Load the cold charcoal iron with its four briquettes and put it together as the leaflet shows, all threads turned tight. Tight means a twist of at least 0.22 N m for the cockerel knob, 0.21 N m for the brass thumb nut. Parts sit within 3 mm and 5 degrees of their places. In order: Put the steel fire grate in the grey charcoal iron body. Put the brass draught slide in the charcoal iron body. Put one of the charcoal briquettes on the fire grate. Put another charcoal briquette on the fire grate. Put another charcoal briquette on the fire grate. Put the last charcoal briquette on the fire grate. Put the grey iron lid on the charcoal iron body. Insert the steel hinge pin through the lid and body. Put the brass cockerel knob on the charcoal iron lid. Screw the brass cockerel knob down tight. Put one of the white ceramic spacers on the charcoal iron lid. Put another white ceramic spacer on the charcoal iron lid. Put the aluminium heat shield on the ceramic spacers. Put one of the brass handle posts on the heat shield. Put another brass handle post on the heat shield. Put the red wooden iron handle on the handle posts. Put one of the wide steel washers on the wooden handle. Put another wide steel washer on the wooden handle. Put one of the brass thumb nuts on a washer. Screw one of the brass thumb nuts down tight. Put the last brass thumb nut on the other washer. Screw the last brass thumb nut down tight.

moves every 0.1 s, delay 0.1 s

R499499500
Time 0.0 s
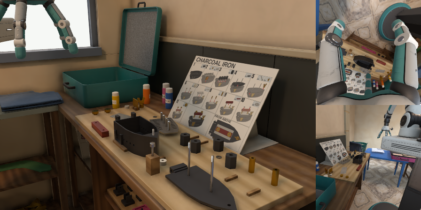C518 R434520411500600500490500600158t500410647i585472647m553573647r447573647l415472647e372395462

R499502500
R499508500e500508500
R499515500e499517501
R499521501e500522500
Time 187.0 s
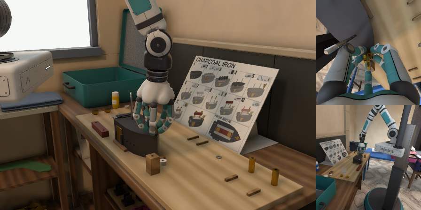C518 R497583453493599512560514421029t500478646i521493647m514518647r486518647l479493646e451433436

R499499499504448493500
R499499499504448493500
R499499499504448494500
R499499499504448494500
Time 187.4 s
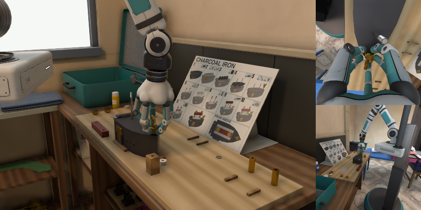C518 R497583453493599512600507499028t500478646i521493647m513518647r486518647l479493646e451433436

R500499499504449493500
R500499499504449493500
R499499499503448494500
R499499499503448494500
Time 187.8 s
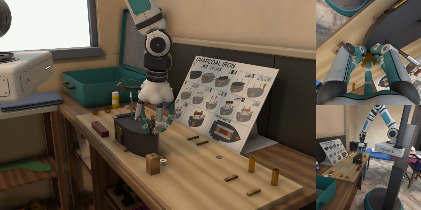C518 R497583453493599512571497570028t500478646i521493647m513518647r486518647l479493646e451433436

R499499499504448494500
R499499499504448493500
R499500499504449493500
R499499499504449494500
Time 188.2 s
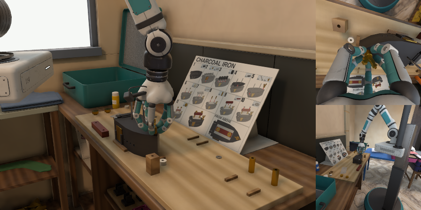C518 R497583453493599512499488599028t500478646i521493647m513518647r486518647l479493646e450433436

R499499499504448494500
R499499499504448493500
R499499499503448493500
R499499499502452494500
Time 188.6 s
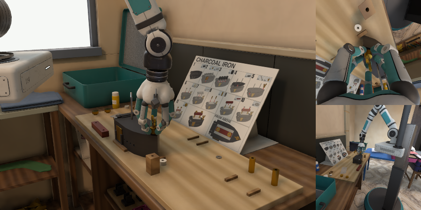C518 R497583453493599512428487568028t500478646i521493647m513518647r486518647l479493646e450433436

R499499499502459495500
R499499499501473496500
hold
R499499499500498500500
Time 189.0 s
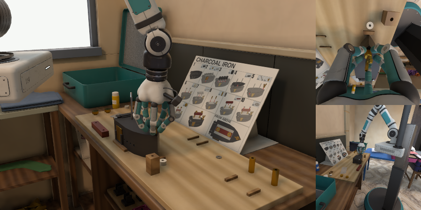C518 R497583453494599510406491532028t500478646i521493647m513518647r486518647l479493646e450432437

hold
Ri499500500m499499500r501499499
R499500499500501500500t500504500i496501500m497496500r503496499l503501500
R499500499500502500500t500505500i495501500m497495500r504495500l504502500
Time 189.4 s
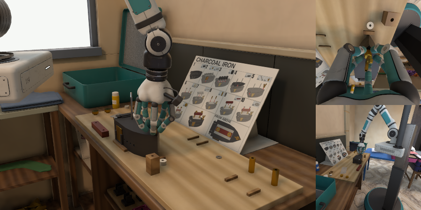C518 R497583453493599510406490533026t500479646i520494647m512517647r487517647l479493646e450433437

R499500499500503500500t500505500i495502500m497495499r503496500
R499499499500503500500t500505500i495502500m496495499r503496500l504502500
R500499499500503500500t500499500i495502500m499499500r501499500l504501500
R500499499500503500500t500499499l502500500
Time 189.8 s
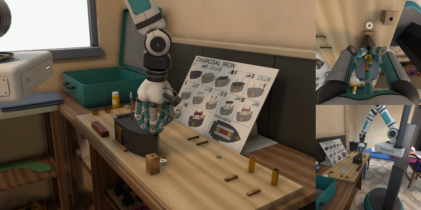C518 R497583453494599510408490537018t500483647i515495648m510513648r490514648l483495647e450433437

R499500499500513501500t500505498i495501497m496495497r504494497l504501498
R499500499499528503500t500507497i492502495m494492495r505492495l507502496
R499499499498540504500t500505498i494502496m495494496r504494496l505501497
R499499500497547505500i495503497
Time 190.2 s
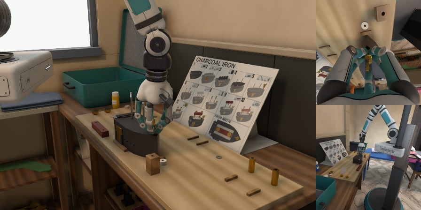C518 R497583453494599511428488569017t500484646i514495647m510513647r491514647l484496646e450433436

R500499500497551506500t500505498i495504496m494494496r504493496l505500497
R500499499497552506500i494504496l506500497
R500499499497552505500t500506497i492505495m493493495r504492496
R499499499496552505500
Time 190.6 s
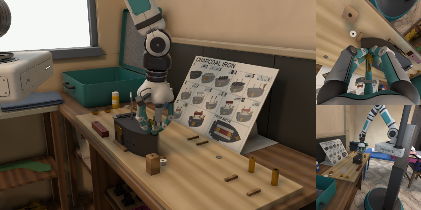C518 R497583453494599511499489599016t500484646i514495647m511513647r491514647l485496646e450433437

R499498499497552506500r503492496
R500498499497551506500
R500499499497551506500t500506497i493504496m492493495
R500499499497552505500
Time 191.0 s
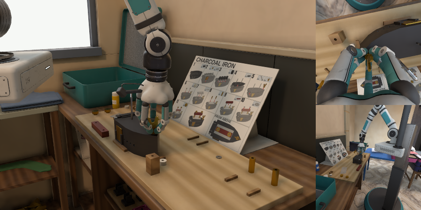C518 R497583453494599510571497571016t500484647i515495647m510512647r492513646l485495646e450433437

R499498498497552505500
R499498498497552506500
R499499498497552506500t500507497r502494497
R499499498497552506500
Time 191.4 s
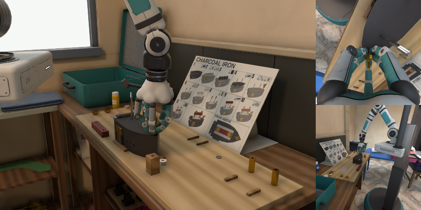C518 R497583453494599510600506499016t500483647i515495647m510512647r492513646l485495646e450433437

R499498499497552506500
R499499499497552506500
R499499498497551505500
R498498498497551505500t500508496i492503496m494494496
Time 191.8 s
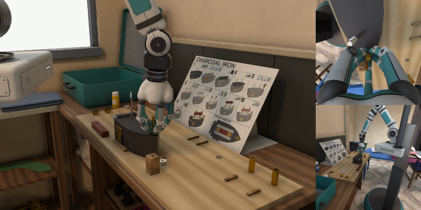C518 R497583453494599510569512428016t500483647i515495647m509512647r491513646l484494646e450433437

R498498499497552506500
R498499499497552506500
R498499499497552506500
R498498499497552506500i493503496r501495498
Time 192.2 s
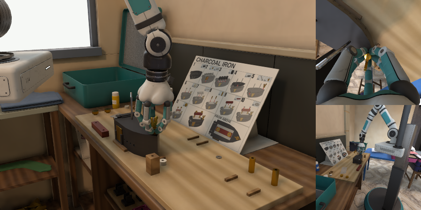C518 R497583453494599510496510401016t500483647i514495647m510512647r491513646l483495646e450433437

R498499499497552506500
R499499499497552505500
R499499499497552505500
R498499500497548505500
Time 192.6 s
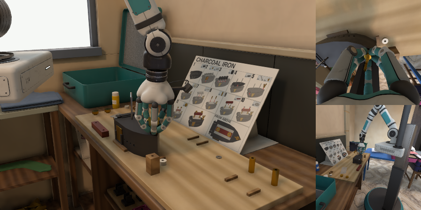C518 R497583453494599510425503434016t500484647i514495646m509512647r490513647l483495647e450433437

R499499500498543505500t500508496i495502497r503493497l508501496
R499498500499531504500
R499498500499514502500
R499499500
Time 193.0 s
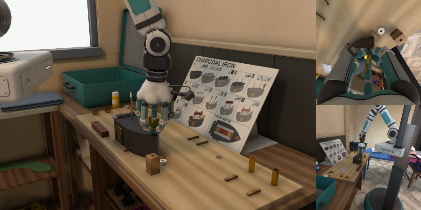C518 R497583453494599511404497473016t500484647i514495646m510512647r490514647l483495647e450433436

hold
hold
R499499499501498500500t500504498i497501499m497497498r502496498l504500498
Rt500500499i499500500m500499500r500499500l501500500
R499499500501497500500t500499500i501500500m500501500r500501500l499500500
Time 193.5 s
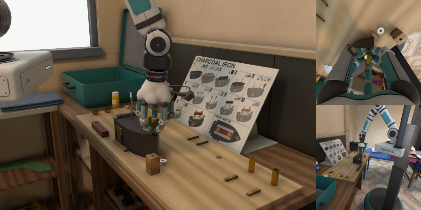C518 R497583453494599511404497472017t500483647i514495646m510512647r490514647l483495647e450433436

R499499500501494499500m500501500r499501500
R499499499502482498500t500499500i501500500m500501500l499500500
R499499499503468497500r499501500l498499500
R499499499504458496500t500495499i505498499m503504499r497504499l495498499
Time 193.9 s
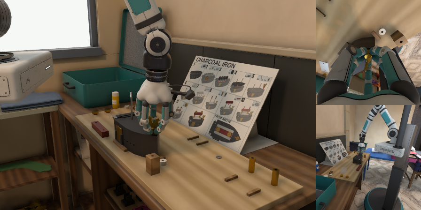C518 R497583453494599511409499459020t500482647i516495647m511514648r489515648l482494647e450433436

R499499499504453495500t500496500i505497499l496499500
R499499499504451494500i505497499r498502499l498499500
R500499499504449493500i502499501l500500501
R500499499504448493500l501500500
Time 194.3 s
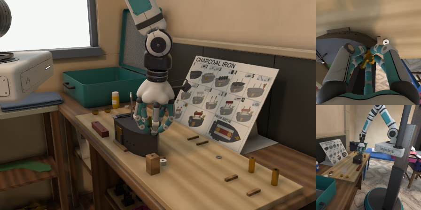C518 R497583453493599512456507411028t500478647i521493646m513517647r487518647l478493646e451433436

R499499499504448494500
R499499499504448494500
R499500499504448494500
R499500499504449494500
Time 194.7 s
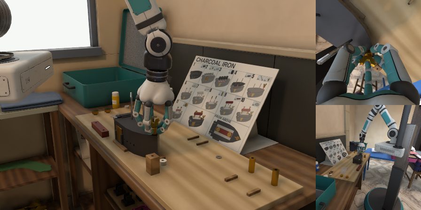C518 R497583453493599512534514407029t500477647i521493647m513518647r487518646l479493647e451433436

R499499499504449494500
R499499499504448493500
R499499499504448493500
R499499499504448494500
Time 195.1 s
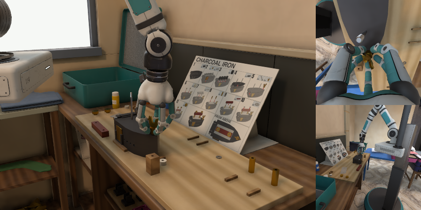C518 R497583453493599512595510469029t500478647i521493647m513518647r487518646l479493647e451433436

R500499499504448494500
R500499499504449494500
R499499499504449493500
R499499499504448493500
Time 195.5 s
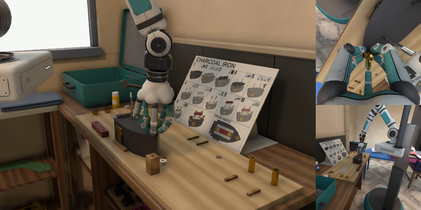C518 R497583453493599512589501546029t500478647i521493647m513518647r487518646l479493647e451433436

R499499499503448493500
R499499499503448494500
R499499499504448494500
R499500499504448494500
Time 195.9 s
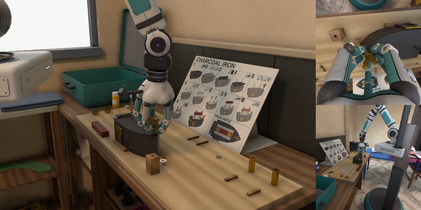C518 R497583453493599512529491595029t500478647i521493647m513518647r487518646l479493647e451433436

R499500499504449493500
R499499499504449493500
R499498499503448494500
R499499499503448494500
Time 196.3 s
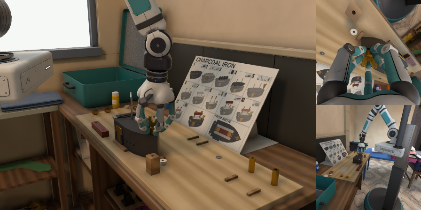C518 R497583453493599512451486586029t500478647i521493647m513518647r487518646l479493647e451433436

R499500499503453494500
R499499499502459494500
R499499499501472496500
R499499499
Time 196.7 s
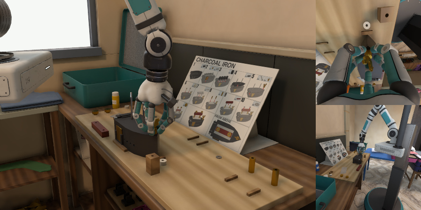C518 R497583453494599511407490537029t500478647i521493647m513518647r487518646l479493647e450433437

hold
hold
Rt500503500i497501500m498498500r501499500l502501500
R499499499500502500500t500506500i495502500m497496500r503497500l505501500
R499499499500503500500t500506500i495502500m497496500l505501500
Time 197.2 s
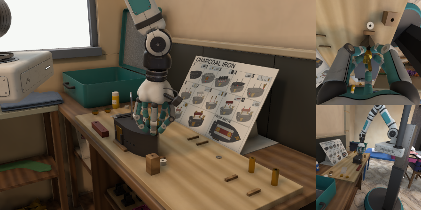C518 R497583453494599510406491533026t500479647i520493647m513517647r487517646l480493647e450433437

R499500499500503500500t500506500i494502500m497496500r503496500l505502500
R499500499500503500500i494502500m497495500r503496500l505502500
R499499499500505501500t500501499i494502500m499499500r500499500l501500500
R499499499499517502500t500505497i495502497m497496497r502497497l504501497
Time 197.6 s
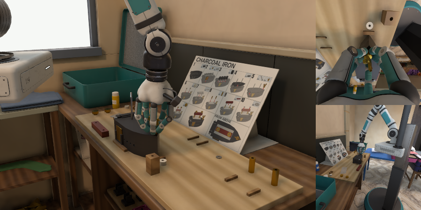C518 R497583453494599510408490538018t500484648i515495648m510514648r489515647l484495648e450433437

R499500499498532503500t500508496i492503494m494493494r505493495l509503495
R499500500498543504500t500506497i495503495m495495496r504495496l507502496
R499499500497549505500i495503496m495495496r503494497
R499499499497551506500t500506497i493504496m494494496l507501497
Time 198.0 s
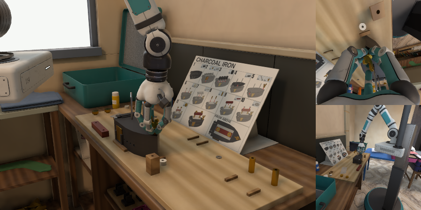C518 R497583453494599511432488573017t500485647i514495647m511513647r491515646l485496646e450433437

R499499499497552506500t500507497m493493496r503493497
R499498500497552506500
R499498500497552505500m492493495l507500497
R500499499497552505500
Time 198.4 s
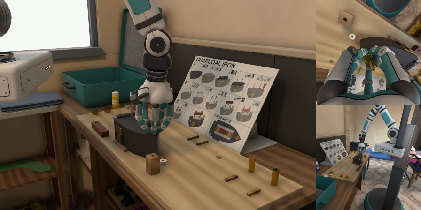C518 R497583453494599511515490598017t500485647i515495647m511513647r491514646l485495646e450433437

R500499499497552506500
R500499499497552506500
R500499499497552506500i492505495r502494497
R500499499497551505500
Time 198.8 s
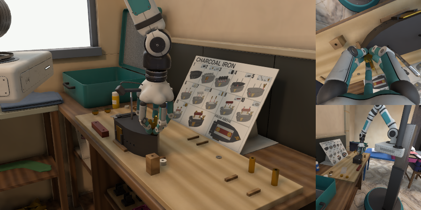C518 R497583453494599510581499558017t500484647i515495647m510513647r491514646l485495646e450433437

R500499499497551505500
R500498499497552506500
R500498499497552506500
R500499498497552505500
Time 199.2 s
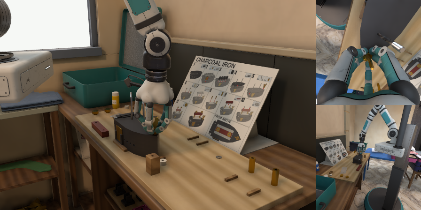C518 R497583453494599510598508483017t500484648i515495647m510513647r491513646l485494646e450433437

R499498498497552505500
R499498498498552506500m494495496r501496499l506502497
R499498498498552506500
R499498498497552506500
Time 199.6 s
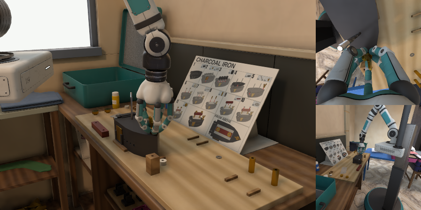C518 R497583453494599511556512418017t500483648i515495647m510513646r490513646l485494647e450433437

R499498498497552506500t500509495i492502495r503496497
R499498498498552506500
R499498498498551506500i493501497m496494497r504496498l507503496
R499498498498551506500
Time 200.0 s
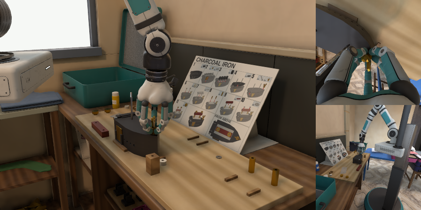C518 R497583453494599510480509402017t500484647i514496646m509513646r489513646l485494647e450433437

R498498498497552506500
R498498499497552506500
R499498499498547505500i493502496r504496497l509503495
R499498499498540504500
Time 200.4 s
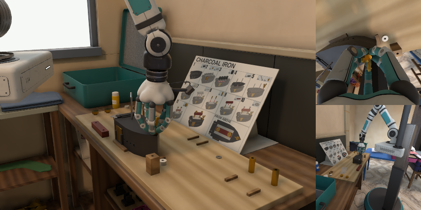C518 R497583453494599510416500445017t500484647i514495647m510513646r490514647l484494647e450433437

R498498499499526503500
Rm494494496r504494496
hold
hold
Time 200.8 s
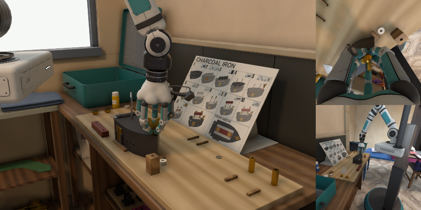C518 R497583453494599511404497473017t500484647i514495646m510513647r490514647l484495647e450433436

R499499499500499500500t500504498i496501498m496497498r502497498l505501497
R499499499500498500500t500501500i499500500m499499500r500499500l501500500
R498498499500497500500t500499500i501500500m501500500r500501500l499500500
R499499499501494499500m501501500r500501500
R499499499502482498500t500499499i501500499l499500499
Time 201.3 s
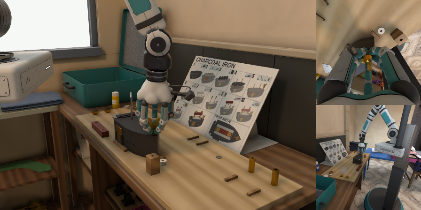C518 R497583453494599510404497471019t500483648i515494647m511513647r489514647l483494648e450433437

R499499499503468497500m500501500r499501500
R499499499504458496500t500496500i504498500m502503500r497503500l496499500
R499499499504453495500t500495500i505498500m502504500l496499500
R499499499504450494500t500496500r499502500l497499500
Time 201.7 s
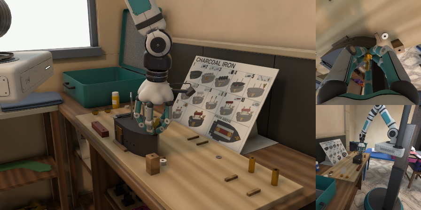C518 R497583453493599512426503433022t500481647i517494646m512515647r488516647l482494647e451433436

R500499499504449494500t500499500
R500499499504449494500i501500500
R499499499504448494500
R499499499504448493500
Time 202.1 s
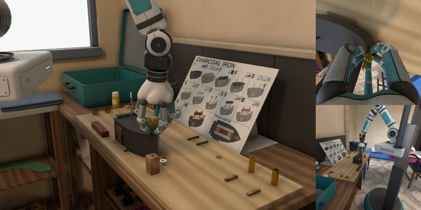C518 R497583453493599512504512401028t500478647i521493646m513518647r487518647l479493647e451433436

R499499499504448493500
R499499498504448494500
R499500499504449494500
R499500499504449494500
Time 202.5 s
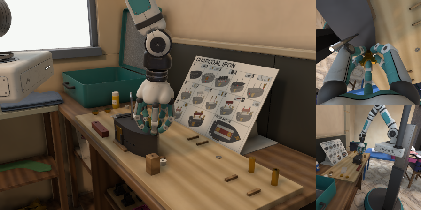C518 R497583453493599512575513435028t500478647i521493646m513518647r487518647l479493647e451433436

R499499499504448494500
R500499499504448494500
R499499499504448493500
R499499499504448493500
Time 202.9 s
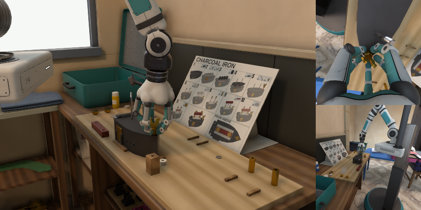C518 R497583453493599512599506509028t500478647i521493646m513518647r487518647l479493647e451433436

R499499499504449494500
R499499499504449494500
R499499499504448493500
R499499499503448493500
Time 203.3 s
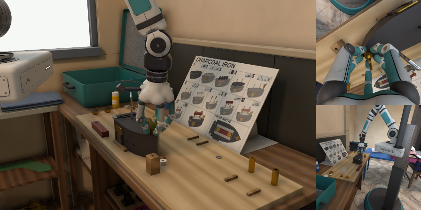C518 R497583453493599513564495577028t500478647i521493646m513518647r487518647l479493647e451433436

R499499499503448494500
R500499499504448494500
R500499499504449493500
R499499499504449493500
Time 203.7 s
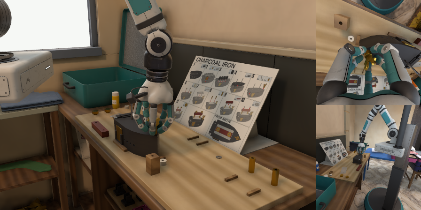C518 R497583453493599512489487599028t500478647i521493646m513518647r487518647l479493647e451433436

R498499499504448494500
R499500499503448494500
R500500499502453493500
R499499499502459494500
